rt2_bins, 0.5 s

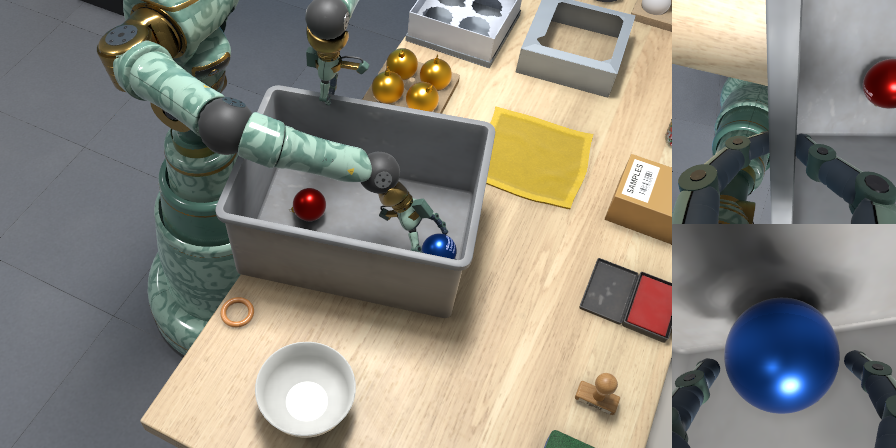R 633 -174 946, 64 0 -77, -1 100 0, 63, tips 0 -38 98, 0 36 98. L 373 -60 1078, 0 0 -100, 17 -98 0, 6, tips 0 8 95, 0 -9 96. Camera 834 -908 2036, -28 52 -81, 89 46 -1

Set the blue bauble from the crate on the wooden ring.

0 134 128 120 128 128 128 56 128 129 128 128 127 127 128 128 128 128 128 128 255 128 128 128 128 128 128
